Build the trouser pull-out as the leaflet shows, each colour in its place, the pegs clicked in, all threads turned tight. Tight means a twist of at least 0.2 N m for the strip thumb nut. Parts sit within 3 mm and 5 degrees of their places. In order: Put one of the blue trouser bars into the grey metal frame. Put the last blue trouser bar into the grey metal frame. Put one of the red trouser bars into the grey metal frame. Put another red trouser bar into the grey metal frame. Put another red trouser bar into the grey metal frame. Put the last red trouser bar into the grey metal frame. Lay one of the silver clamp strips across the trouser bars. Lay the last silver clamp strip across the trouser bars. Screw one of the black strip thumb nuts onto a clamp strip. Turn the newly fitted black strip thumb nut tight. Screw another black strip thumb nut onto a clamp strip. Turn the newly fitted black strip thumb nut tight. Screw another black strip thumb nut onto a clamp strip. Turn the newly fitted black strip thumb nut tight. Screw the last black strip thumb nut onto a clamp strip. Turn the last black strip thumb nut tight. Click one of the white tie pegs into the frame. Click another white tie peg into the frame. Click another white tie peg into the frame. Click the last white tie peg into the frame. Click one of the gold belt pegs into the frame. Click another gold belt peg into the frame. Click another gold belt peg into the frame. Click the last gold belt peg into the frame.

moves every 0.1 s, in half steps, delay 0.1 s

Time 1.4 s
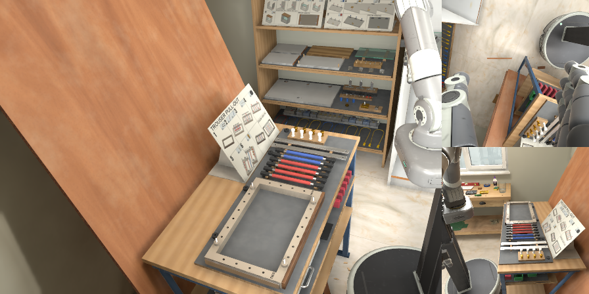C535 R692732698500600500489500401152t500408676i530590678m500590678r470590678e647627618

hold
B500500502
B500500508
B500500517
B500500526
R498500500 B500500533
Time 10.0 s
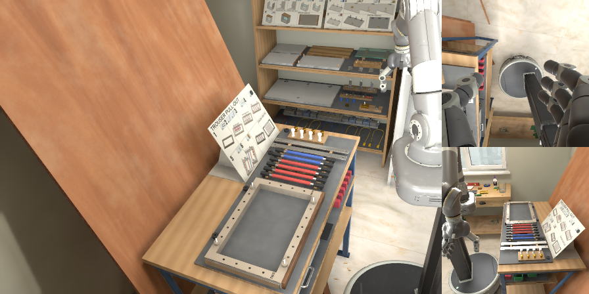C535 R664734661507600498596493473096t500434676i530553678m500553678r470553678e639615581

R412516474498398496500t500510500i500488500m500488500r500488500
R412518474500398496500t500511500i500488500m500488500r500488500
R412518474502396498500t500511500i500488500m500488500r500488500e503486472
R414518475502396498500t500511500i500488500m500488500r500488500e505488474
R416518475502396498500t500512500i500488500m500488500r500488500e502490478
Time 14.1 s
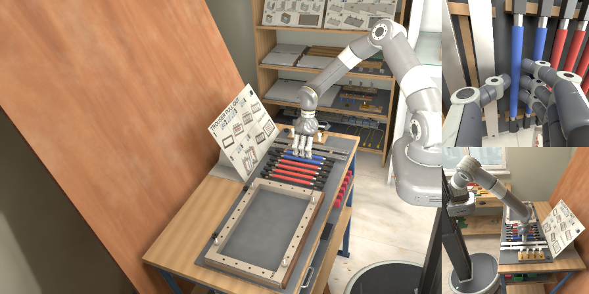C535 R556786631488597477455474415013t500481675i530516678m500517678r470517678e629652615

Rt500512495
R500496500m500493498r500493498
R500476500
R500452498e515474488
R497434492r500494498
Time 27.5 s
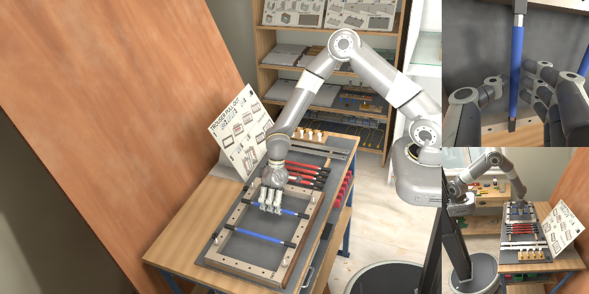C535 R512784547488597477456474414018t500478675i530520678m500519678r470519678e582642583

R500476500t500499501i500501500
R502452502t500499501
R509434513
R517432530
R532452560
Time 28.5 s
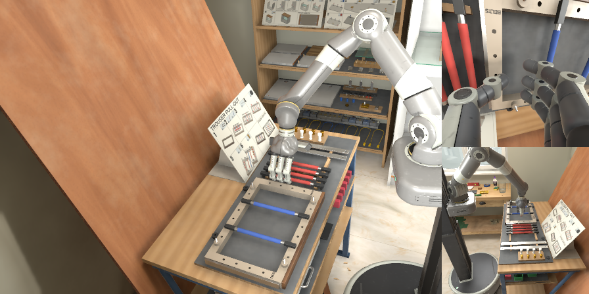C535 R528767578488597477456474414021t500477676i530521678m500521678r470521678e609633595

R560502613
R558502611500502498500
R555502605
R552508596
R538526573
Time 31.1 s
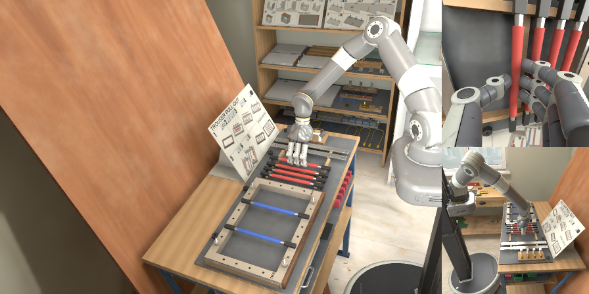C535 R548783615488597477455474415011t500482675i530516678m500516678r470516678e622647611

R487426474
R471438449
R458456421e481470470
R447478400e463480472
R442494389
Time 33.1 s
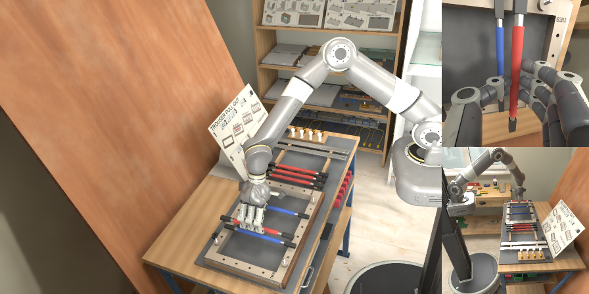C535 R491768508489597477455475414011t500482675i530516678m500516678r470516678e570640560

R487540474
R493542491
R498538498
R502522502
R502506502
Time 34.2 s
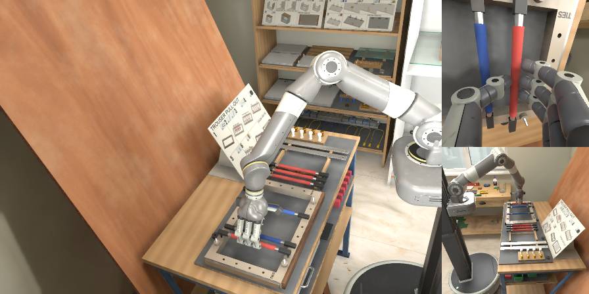C535 R488779503488597477455474414011t500482675i530516678m500516678r470516678e562648556

R500508500
R500508500
hold
hold
hold
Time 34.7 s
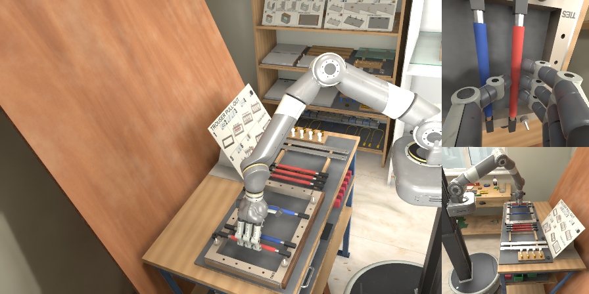C535 R488781503489597477456474414011t500482675i530516678m500516678r470516678e561650556

R502510500t500509497i500495498m500494498r500495498
R500520500t500503499i500498499m500498499r500498499
Rt500499500i500501500m500501500r500501500
R500504498t500498500i500502500m500502500r500502500
R500500498t500498500i500503500m500503500r500503500
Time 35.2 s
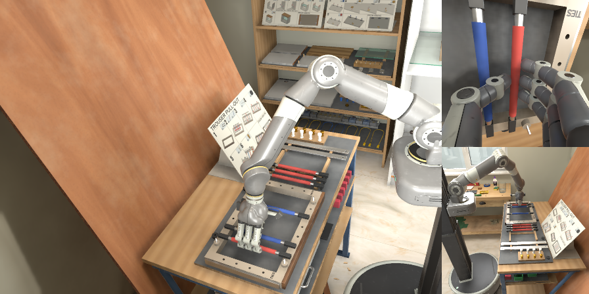C535 R488784503489597477456475414013t500480676i530517678m500517678r470517678e560651556

hold
hold
Rt500499499
R500498500t500499499i500501500m500501500r500501500
R500478500t500498499
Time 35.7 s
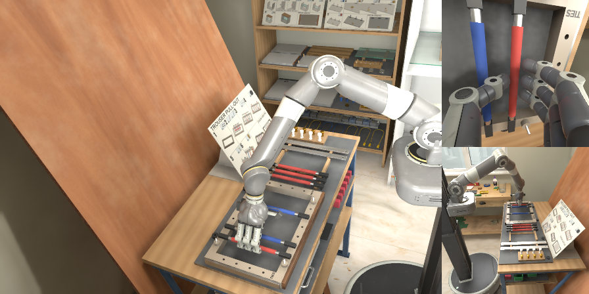C535 R488784503489597477456475414017t500479676i530519678m500519678r470519678e560651555

R502452502
R509434513m500501500r500501500
R515430528t500500501r500501500
R530450560r500501500
R545474585t500500501i500501500
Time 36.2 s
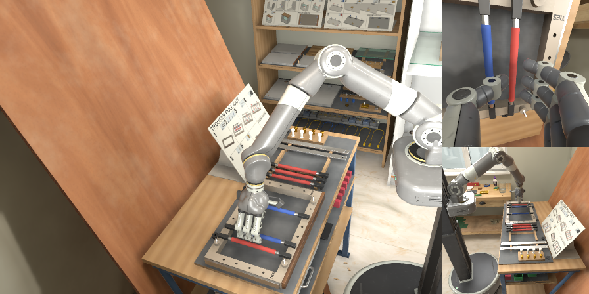C535 R490771506488597477456474414020t500477675i530520678m500520678r470520678e567642558

R555490605
R556496611
R558500611
R560502611
R560500611
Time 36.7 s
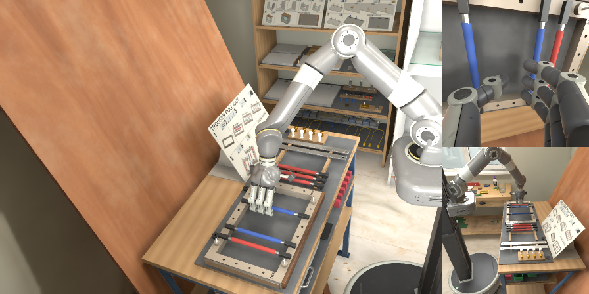C535 R504767533488597477456474414021t500477676i530521678m500521678r470521678e582634574

R558500613
R560500613
R560500611e569502554
R558500611
R558502611
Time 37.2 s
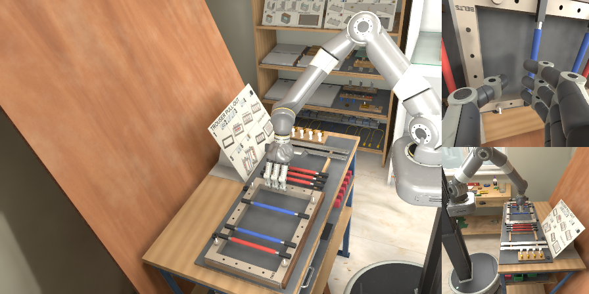C535 R521767565488597477456474414021t500477676i530521678m500521678r470521678e601632590

R558502611500502498500
R559502609
R557502605500500500500
R550508596
R538526573
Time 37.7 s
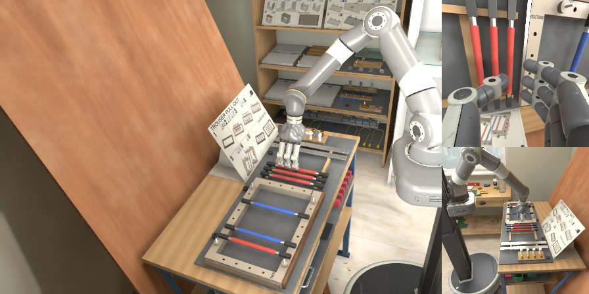C535 R537767595488596477455474414021t500477676i530521678m500521678r470521678e618635600

R525544547
R512548523
R503542508
R502524500
hold
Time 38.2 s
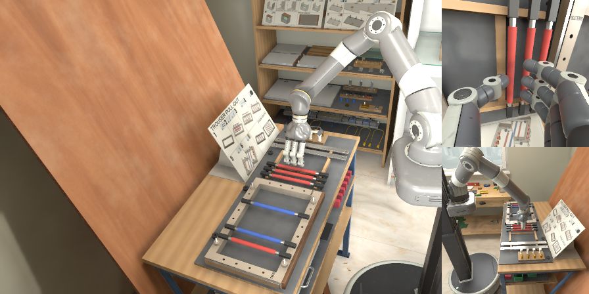C535 R543777607488596476455474414021t500477676i530521678m500521678r470521678e621642607

hold
hold
R498516498
R498534498t500504500i500496500m500495500r500496500
R498538500t500505500r500495500
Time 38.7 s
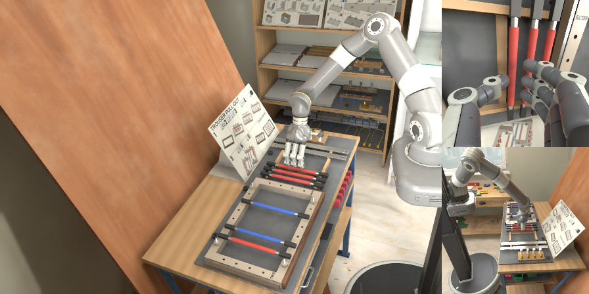C535 R544780607488597477455474414021t500477676i530521678m500521678r470521678e620643608

R500532502i500495500m500495500r500495500
R502518500t500505500i500495500m500496500r500495500
Rt500502499i500499499m500498499r500499499
Rt500507497i500497499m500495498r500496498
R500502500t500512495i500495498m500492497r500494497
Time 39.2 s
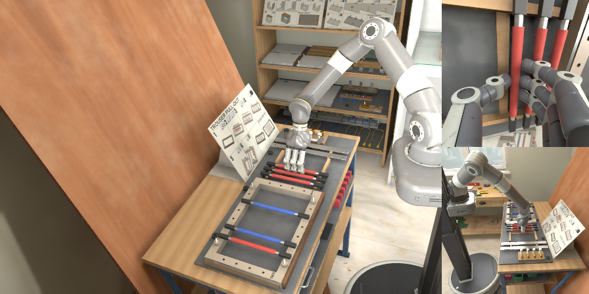C535 R543786607488597477455474414013t500481676i530517678m500517679r470517679e618647610

Rt500512495i500494498m500492497r500493498
Rt500512495i500494498m500492497r500493498
R500496500
R500476500m500492497
R500450498
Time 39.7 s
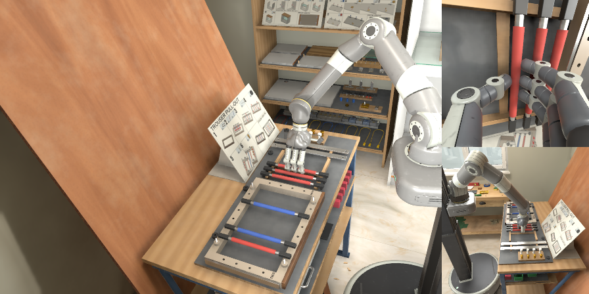C535 R544786607488597477455474414011t500482675i530516678m500516678r470516678e618647610

R495432489
R488426479
R475438453
R461456429e483470470
R450476406
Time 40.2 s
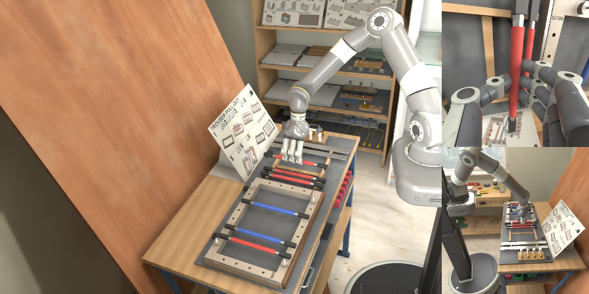C535 R540769599488597477455474414011t500482675i530516678m500516678r470516678e620636602

R443492393
R440500387
R440500387
R442498389
R442498389
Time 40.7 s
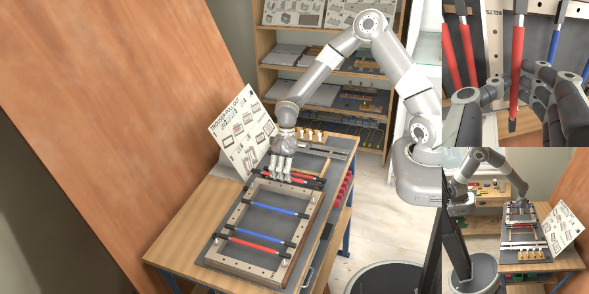C535 R524767569488597477455475414011t500482675i530516678m500516678r470516678e605632592

R442500389
R442500389
R441498391
R445500397
R455508415
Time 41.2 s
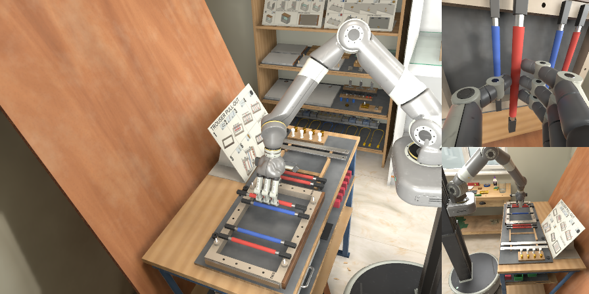C535 R506767536489597477455475414011t500482675i530516678m500516678r470516678e584634575

R467516434
R478528459
R488540479
R495542491
R500538498
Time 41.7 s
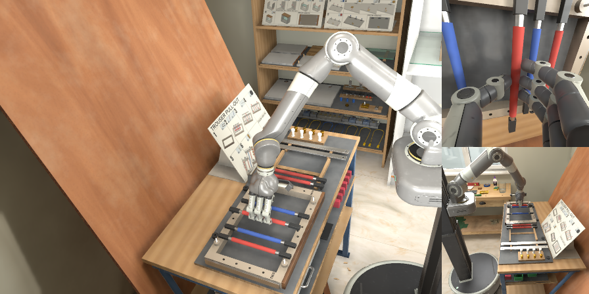C535 R500775525489597477455474414011t500482675i530516678m500516678r470516678e575639570

R500520500
R500506500
hold
hold
R502502502
R500504502500498500500
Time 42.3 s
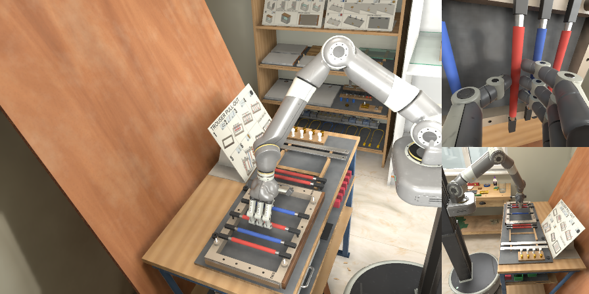C535 R500779525488597477455474414011t500482675i530516678m500516678r470516678e572642569

R500506500
R500506500
R500508500
R500508500
hold
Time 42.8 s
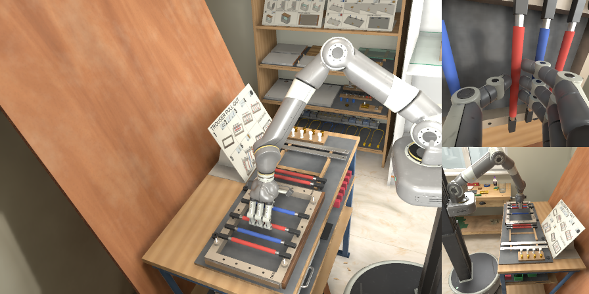C535 R500780525488597477456474414011t500482675i530516678m500516678r470516678e572643570

R500502500
hold
hold
R500510500t500509497i500495498m500494498r500495498
R500518500t500503499i500498499m500498499r500498499
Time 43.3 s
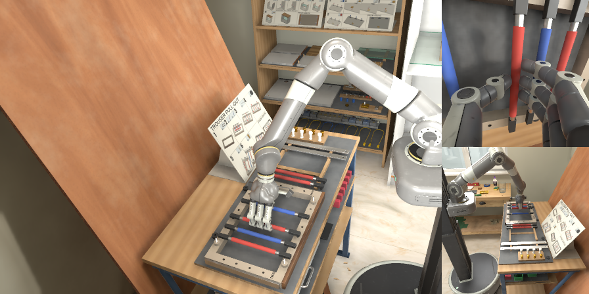C535 R500782525488597477456474414011t500482675i530516678m500516678r470516678e571644570

R500514500t500499500i500501500m500501500r500501500
Rt500498500i500502500m500502500r500502500
Rt500497500i500504500m500503500r500504500
Ri500503500r500503500
Ri500502500m500502500
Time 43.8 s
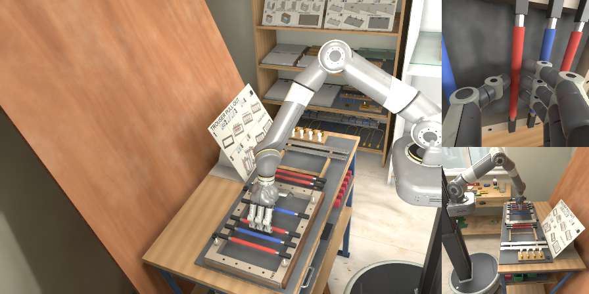C535 R500784525488597477456474414017t500479676i530520678m500519678r470519678e570646570

Rm500502500r500502500
R500494500t500499500
R500472500e513488507
R502448504
R510432517t500499500
R520432534
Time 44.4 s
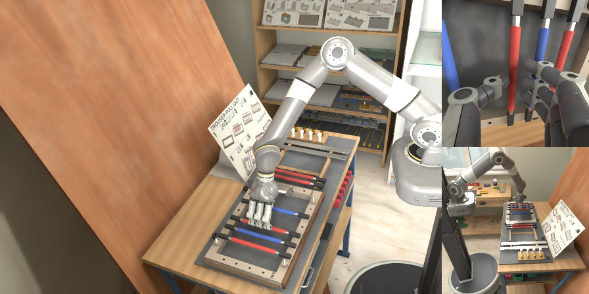C535 R500778526488597477456474414020t500478676i530520678m500521678r470521678e573642571

R535452568
R552478598
R560494613
R563498620
R564500618
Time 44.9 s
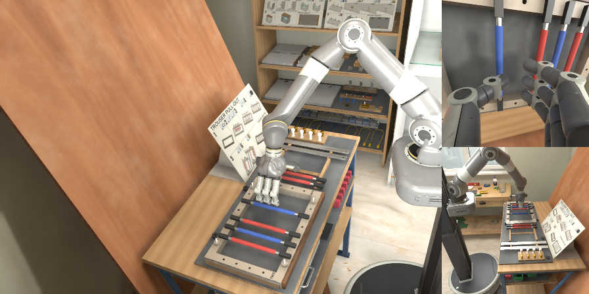C535 R511767546488597477456474414021t500477676i530521678m500521678r470521678e590633581

R564502618500502498500
R561502619
R562500617
R560502613
R557508605
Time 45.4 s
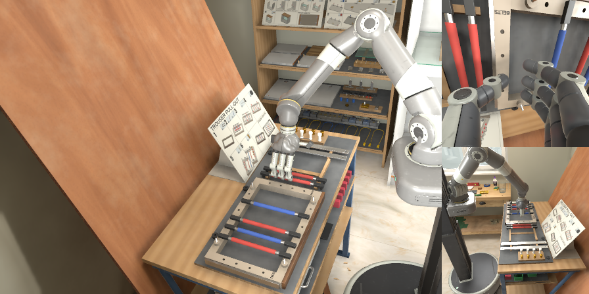C535 R529767579488597477455474414021t500477676i530521678m500521678r470521678e609633595

R543524581500502500500
R530542556
R515550530
R505544513
R502526502e493516511
